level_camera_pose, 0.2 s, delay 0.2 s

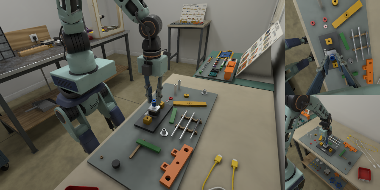R 21 370 547, 0 100 0, 85 0 -53, 26. Base. Camera 475, -4 53 84, 100 7 0
R505592387500600500585500447026 B500500500

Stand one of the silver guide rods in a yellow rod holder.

R505589386
